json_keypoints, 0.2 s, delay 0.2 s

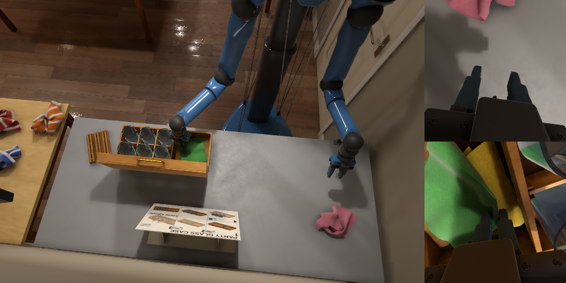R 405 -472 871, -1 0 -100, -19 -98 0, 13. L 541 277 972, 35 0 -94, -1 -100 -1, 41. Base. Camera 965 -260 2255, -39 -4 -92, -9 100 0
{"right": {"points": [406.1, -472.5, 991.2, 408.5, -455.5, 871.2, 402.1, -488.4, 871.1]}, "left": {"points": [498.5, 276.4, 1084.4, 540.4, 246.2, 971.8, 540.8, 307.4, 972.2]}, "base": [0.0, 0.0, 0.000]}

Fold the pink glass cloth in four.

{"right": {"points": [406.3, -472.6, 994.0, 409.7, -450.5, 874.1, 401.3, -493.5, 873.9]}, "left": {"points": [498.5, 276.6, 1084.4, 540.3, 246.4, 971.8, 540.8, 307.6, 972.2]}, "base": [0.0, 0.1, 0.000]}
